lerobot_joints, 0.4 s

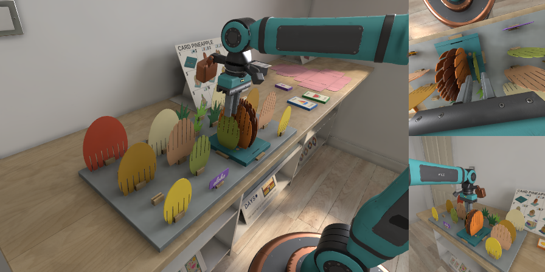R joints -24 -15 113 0 82 5, 462 178 170, 0 0 -100, -31 95 0, 20. Camera -91 628 520, 71 -46 -53, -51 -86 6
{"j1.pos": -23.9, "j2.pos": -15.2, "j3.pos": 113.1, "j4.pos": 0.2, "j5.pos": 81.9, "j6.pos": 5.5, "grip.pos": 18}

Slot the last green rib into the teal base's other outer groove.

{"j1.pos": -25.0, "j2.pos": -15.1, "j3.pos": 105.9, "j4.pos": 0.2, "j5.pos": 89.1, "j6.pos": -5.8, "grip.pos": 18}
